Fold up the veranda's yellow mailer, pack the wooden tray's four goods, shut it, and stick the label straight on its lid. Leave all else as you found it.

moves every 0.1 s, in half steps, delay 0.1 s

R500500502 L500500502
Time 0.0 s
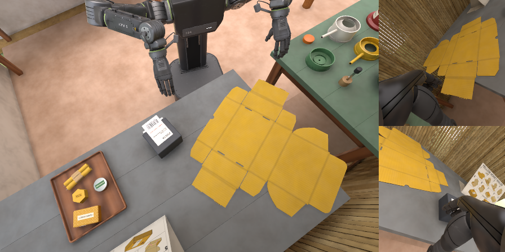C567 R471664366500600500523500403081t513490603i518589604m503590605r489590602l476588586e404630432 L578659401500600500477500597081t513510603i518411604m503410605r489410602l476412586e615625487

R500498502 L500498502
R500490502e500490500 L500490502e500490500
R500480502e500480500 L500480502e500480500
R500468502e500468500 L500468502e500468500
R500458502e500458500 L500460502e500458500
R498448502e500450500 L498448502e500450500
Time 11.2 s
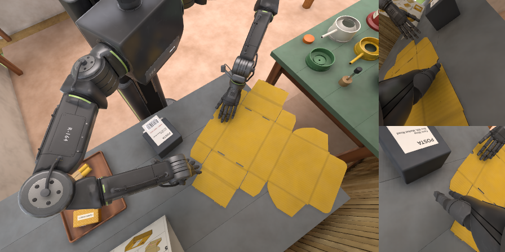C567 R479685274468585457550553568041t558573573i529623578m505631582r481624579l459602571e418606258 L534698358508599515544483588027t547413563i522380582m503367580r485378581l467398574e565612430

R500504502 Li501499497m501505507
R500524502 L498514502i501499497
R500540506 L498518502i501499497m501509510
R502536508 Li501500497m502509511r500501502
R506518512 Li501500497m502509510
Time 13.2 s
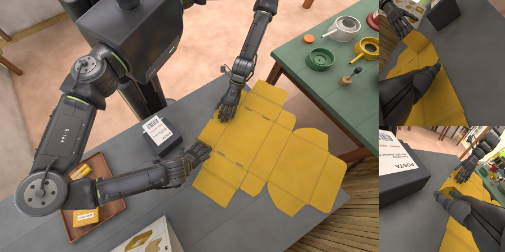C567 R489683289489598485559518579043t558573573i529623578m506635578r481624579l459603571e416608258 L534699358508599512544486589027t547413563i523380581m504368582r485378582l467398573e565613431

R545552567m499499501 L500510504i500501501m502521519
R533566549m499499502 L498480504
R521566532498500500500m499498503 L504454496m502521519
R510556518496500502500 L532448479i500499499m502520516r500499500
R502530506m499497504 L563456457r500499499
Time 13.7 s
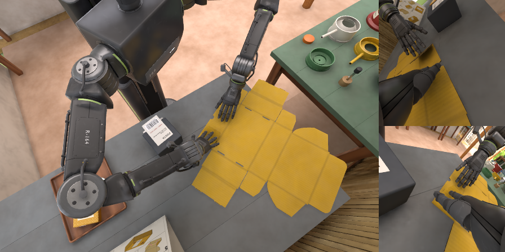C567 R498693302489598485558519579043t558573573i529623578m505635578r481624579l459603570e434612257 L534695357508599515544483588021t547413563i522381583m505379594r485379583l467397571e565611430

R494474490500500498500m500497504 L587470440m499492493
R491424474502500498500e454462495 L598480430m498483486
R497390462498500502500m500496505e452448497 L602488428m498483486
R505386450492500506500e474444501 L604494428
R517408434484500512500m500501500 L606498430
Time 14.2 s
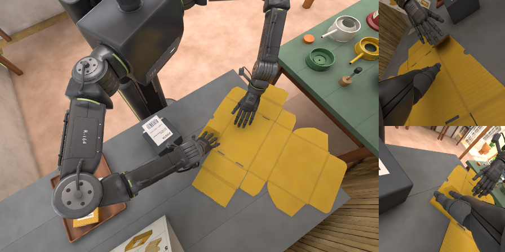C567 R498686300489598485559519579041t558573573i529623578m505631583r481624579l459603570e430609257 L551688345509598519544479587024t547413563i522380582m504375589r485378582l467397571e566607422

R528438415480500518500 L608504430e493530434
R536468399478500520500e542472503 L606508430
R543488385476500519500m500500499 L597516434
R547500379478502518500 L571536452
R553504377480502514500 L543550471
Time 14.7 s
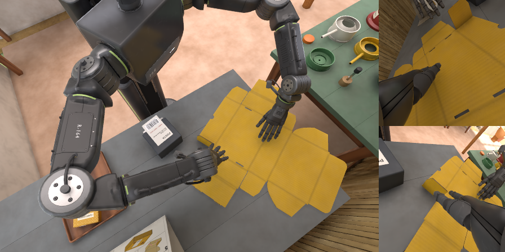C567 R504673281478594472556535575041t558573573i529623578m505631583r481624579l458603570e434601257 L574689330508598519544480587025t547413563i522380582m503371586r485378582l467397571e564614407

R557510379482502512500 L518556488
R561516383484502510500m500501500 L506550498e488528480
R564526387486502508500 L502536502
R566542395488502506500 L500530504
R558564415492502504500 Lm499503504
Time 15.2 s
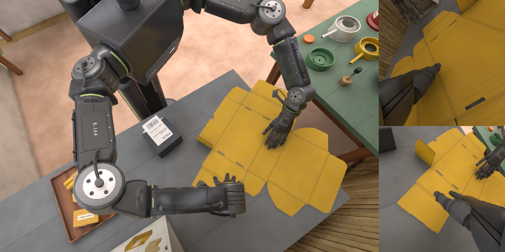C567 R516675254469587462553549569042t558573573i529623578m505633581r481624579l458603570e450603260 L580697326509598517544481588027t547413563i522379581m504368581r485378581l467397571e562622400

R543576437494500502500
R525560465 Li500501501
Lr499502502
Lm498506507r499502503
R500502498498500500500 Li500502502m498506508
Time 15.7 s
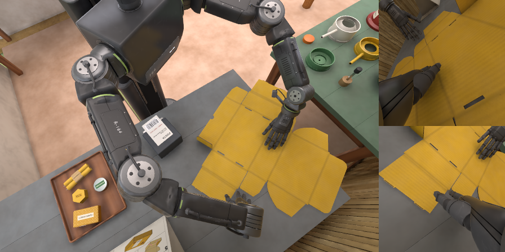C567 R525687242467585459552553567041t558573573i529623578m505632582r481624579l458603570e464613265 L580699326508599514544484588029t547413563i523378580m505366579r486377580l467397571e562623401

Lm498509511r499503503
Li500502503m498511513r499504504
Li500502503
Lm498510511r499502503
R500502498 Li500501501m498510511r499502502
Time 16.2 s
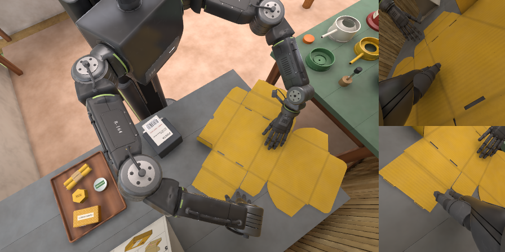C567 R525687242467585458552553567041t558573573i529623578m505632582r481624579l458603570e464613265 L580699326508599513544485588028t547413563i523379581m504367580r485378582l467397571e562623401

Lm498511512
hold
Li500501501m498511512
R500502500 Li500502501m498512513
Lr499501500
Li500501501m498513514
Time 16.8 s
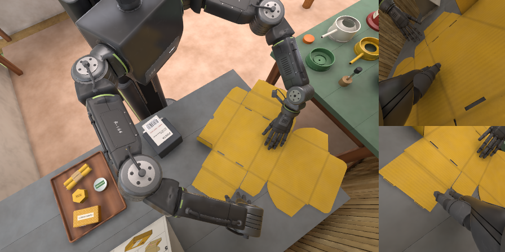C567 R525687242467585458552553567041t558573573i529623578m505632582r481624579l458603570e464613265 L580698326508599513544485588027t547413563i522380582m504368582r485379583l467397571e562623401

R502512504 Li500502502m498514514r500501499
R508524510 Lm498515515r500500499
R510528514e514506508 Lr500500498
R512520516 Li500502502m498516515r499499497
R510512514 Lm498516516r499499496
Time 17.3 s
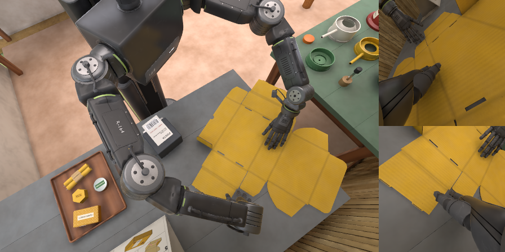C567 R526690243467585459553552567042t558573573i529623578m505633581r481624579l458603570e465614266 L580698325508599513544485589026t547413563i522381582m504369582r485379584l467397571e562623401

R512510516m500499501 Li500501502m498517516r500498495
R508514512506500496500m500499501 Lr500498495
R502520504516498488500 Lm499518517r501499499
R496524496524498483500m500503496 Li500499500m499519517r501501502
R496522494528498479500m501505493 Lm499519518r501502504
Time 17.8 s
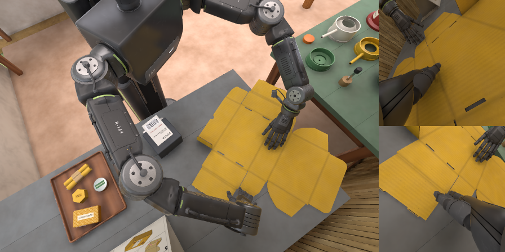C567 R527691245473590466556544570039t558573573i529623578m504627587r481624579l458603570e464615265 L580698325508599513544485589026t547413563i522381583m503369583r485377579l467397571e562623401

R498510498526500479500m501506492 Li501499499m499520518
R502492504524500481500 Li501499498r500500501
R512474516520500484500m501508491
R521458530516500488500m501509489 Li500499499m498521519
R535450551510498492500m502511487 Li499500500m498522519
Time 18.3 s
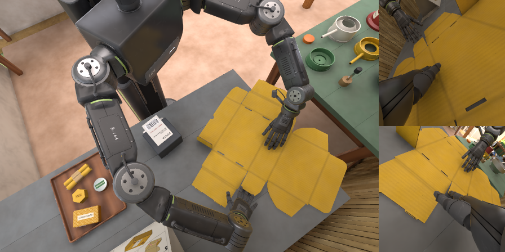C567 R527691246487598483561522576037t558573573i529623578m504623591r481624579l458603570e459620264 L580698325508599513544485589027t547413563i523379581m504369583r485378582l467397571e562623401

R549450569506498496500m502515482e514472500
R556468583m501511484e524474509 Li500501501
R562494589i499498503m501509485e542486517 Lm500522519
R560522587 Lm500523519
R552542575
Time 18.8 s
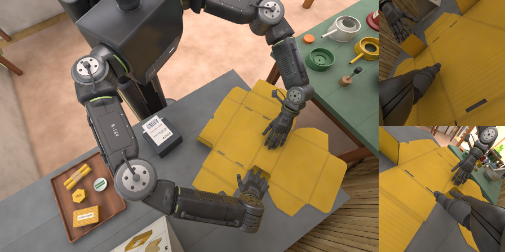C567 R538684262489598486561517577043t558573573i529623578m506636576r481624578l458603570e462615264 L580698325508599512544485589026t547413563i523380581m503369584r485378582l467397571e562623401

R539558559m500502495 L502496510
R527568541498500502500m500502497 L504462512m499524520
R517560524496500502500m500501499 L517442528516500494500
R508546514494500502500m499499502 L531440553520500492500m500517511e514444522
R502502510m499497506 L546452573522502490500m500498498e511450528
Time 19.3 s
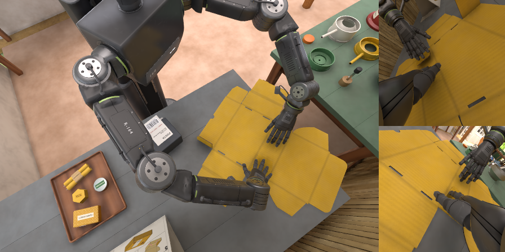C567 R545696272488598485561519577044t558573573i529622579m506638573r481624579l458603570e470622270 L582692328509598517544480588016t547413563i523380582m503391602r485378582l467397571e563619403

R502448512500502500500m499496507 L560464587522502488500m501482487e511462532
R513426532500506500500m499495508e500450490 L570476598524504489500m501480485e509472534
R531436561498510502500m500496506e520452504 L574482604524504489500e505478532
R536490573498510502500m500497504e536482521 L574488606522504488500e503484532
R533550565498508502500m500499502 L574496606518504490500m500498497e503492536
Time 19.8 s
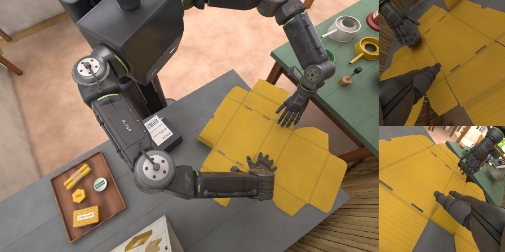C567 R549686279487598484564520574041t558573573i529623578m505632582r481624579l458603570e471616270 L595684348518593532544463582025t547413563i523380582m504373588r485378582l467397571e565611411

R521582540m500500499 L572512602514506492500e503508530
R510576520500502500500 L570528598512506494500e499520524
R502554508 L552534577510504494500e500522512
R496536502 L529522547
R496530502 L512512518
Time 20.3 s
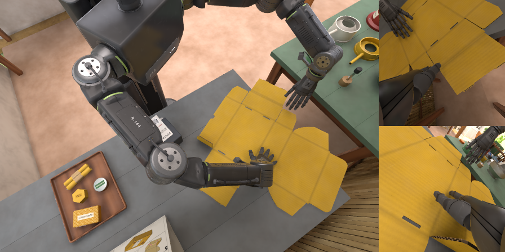C567 R553698285487598486566519572042t558573573i529623578m505634579r481624578l458603570e477622275 L610688368523589540545454577025t547413563i523380582m504371586r485378582l467397571e566612417

Rm500497504
Rm500496506
Rm500495507
Rm499494508
Rm499493509r500498502
Rm499492509
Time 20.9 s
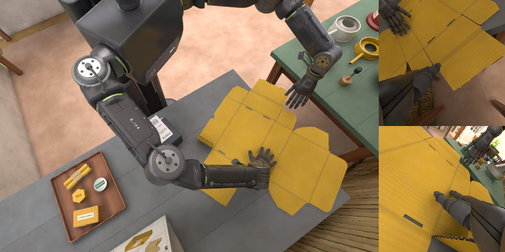C567 R553699285490599488567516573043t558573573i529624577m505635577r481625577l458603570e476624275 L611689369524588541544453576025t547413563i523380582m504371586r485378582l467397571e566613417

Ri500498502m499492510
Rm499491510 L502502500
Rm499491510r500499502
R496518500i499499502m500492509
Rm500492509r501499502
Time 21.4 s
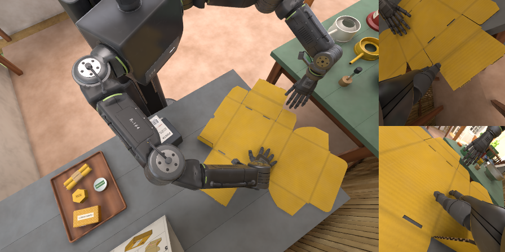C567 R553699286490599488567515573042t558573573i529622578m505634578r480624578l458603570e476624275 L611689369524588541544453576025t547413563i523380582m504371586r485378582l467397571e566613417

Rm500492509
Rm499492509
Rm499492508 L502508500498500502500
Rm499493508 L508530500488500508500
L512550500480500512500
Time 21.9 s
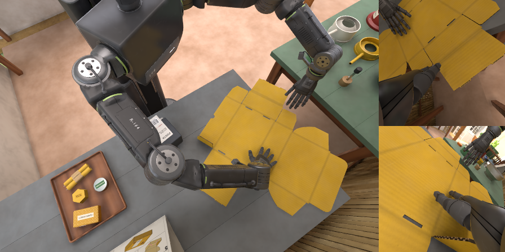C567 R553699285490599488567515573043t558573573i529623578m505635577r481624578l458603570e476624275 L611689369523589540545454577025t547413563i523380582m504371586r485378582l467397571e566613417

Rm499492510 L508560496474500515500
Rm499491512 L500554490474500513500
Rm499490513r500498502 L492542484476500513500
Rm499489514 L488524482480500512500
L490496486484500510500
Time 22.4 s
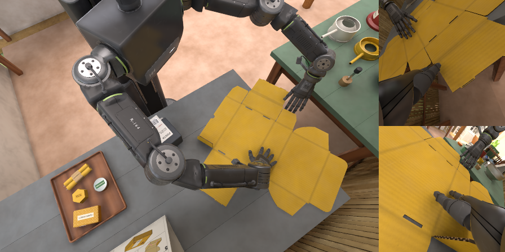C567 R553699285490599488567515573043t558573573i529623578m505635577r481625578l458603570e476624275 L611700366513596523549473583025t547413563i523380582m504371586r485378582l467397571e564624414

Rm499488515 L492472492488500508500
Rm499487516r501498503 L492454492490500506500
R496518500492500510500i500498502m499486516 L488446488e509464526
Rm499486517 L482440480m501497497
Rm499485517 L473438469m502497497
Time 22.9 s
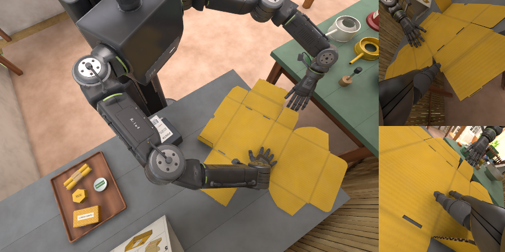C567 R553699286490599488567515573042t558573573i529622578m505634578r481624579l458603570e476624275 L609693364509598515549482585024t547413563i523380582m502373588r485378582l467397571e564622418

Rm499485518r500498502 L461442453m502497496
Rm499484518 L449452435m502497497
Ri499499502m499483518 L442474421
Rm499483518 L440500415m501498498e499492462
Rm499483519r500499501 L446530421m500499499e495508454
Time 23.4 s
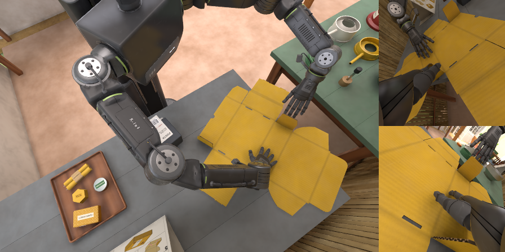C567 R553699286491599489567515573042t558573573i529622579m505634579r481623579l458603570e476624275 L599682351509598516549482585026t547413563i523380582m504370585r485378582l467397571e565615419

R494512500i499499501m499482519 L453554433m500501500e491522454
R494484504 L467568453500500500500m500501500e491534456
R488456512m499481519r500500501 L479568470502502498500m500500499
R461448529i500501499r500501499 L488556484
R431454549i501502498m501489510r500501499 L492528496502500496500m499499499
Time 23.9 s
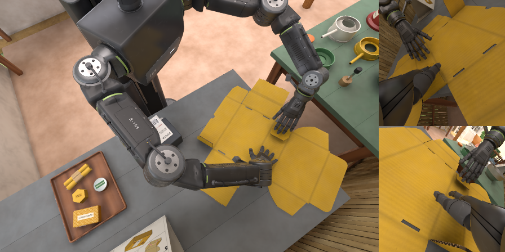C567 R552695287488598487566518573035t558573573i528621580m503622593r481623580l458603570e476621274 L591694339509598516550481585026t547413563i523380582m505370584r485378582l467397571e564619409

R407468562m501506495r500501499e443444457 L500474512500500498500m499499499
R394480568m501514486e441448461 L503426526498500500500m499501501
R390490572m501514486e447452467 L501390538502500498500m500501501
R388494576m500509490 L489384552508500496500m500503504
R388498576 L478406570518500490500
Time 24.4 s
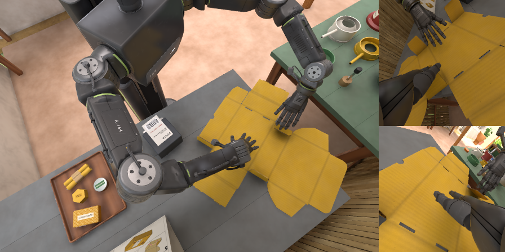C567 R532689300487598484566521572041t558573573i529623578m505630584r481624578l458603570e464609265 L591683343510598516550481585026t547413563i523380582m504369582r485378582l467397571e565615414

R390502574m500501499 L470436585524500489500e498430572
R392508574 L460468603526500487500
R400514570 L453490617524500487500
R425532552 L447502623524502489500
R453550531 L443506625522502490500
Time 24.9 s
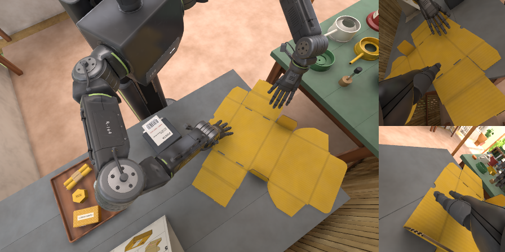C567 R510691315487598484566521572042t558573573i529623578m505632582r481624578l458603570e455605261 L584673364520593532547463580025t547413563i523380582m504371585r485378582l467397571e565602431

R478556516 L441512623518502490500e472490595
R492550506e498548502 L437518619516502492500
R496534502 L433528615514502494500
R496528500 L434542607512502496500
R498522500i500499501m501495508 L444566587508502498500e466540569
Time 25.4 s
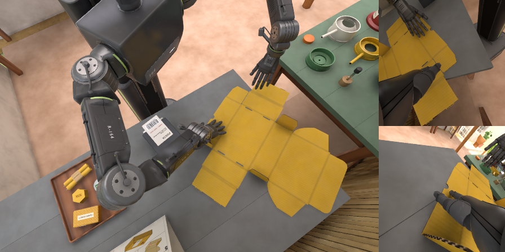C567 R506699318488598486566518573044t558573573i529624577m504636575r480625577l458603570e453613261 L571676390527587542545450574025t547413563i523380582m504371585r485378582l467397571e559600453

Ri500498502m501493510 L459576563506502498500e479544544
Ri500498503m501492511r501498503 L477560538e488530520
Ri500497504m501491512r501497503
Rm501490513r501497504
Rm501489514
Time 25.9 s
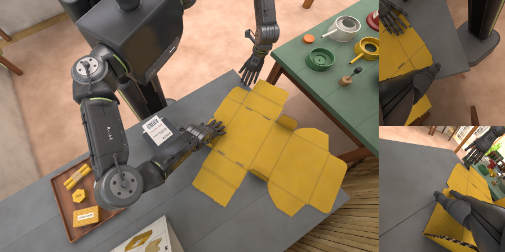C567 R506700318490599488567515573044t558573573i529624576m504636576r481625577l458603570e451615260 L565687400529585545545447572025t547413563i523380582m504371585r485378582l467397571e554607462

Ri500497504m502488515
Rm502488516r501497504 L498504498
Rm502487516 L496516492
Ri499497504m501486517 L494526488
Rm501485517 L494524486
Rm501485518r500497504 L492514486
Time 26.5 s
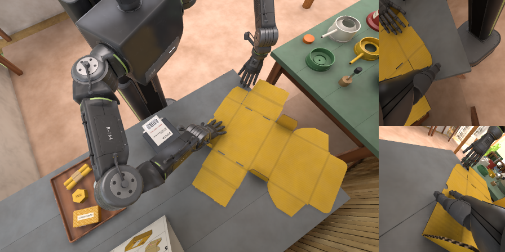C567 R506699319491599489567515573043t558573573i529623578m504635578r481624578l458603570e451615260 L564689399528585544545447572026t547413563i523380582m504371585r485378582l467397571e555607461

Rm502484518 L490512486
Rm502483518 L490512486502502500500m500501501
Rm502483518r501498503 L496516494492502508500
Rm502482518 L502522504482502516500m499497497
Rm503482519r501499502 L506524508474500519500m500494495
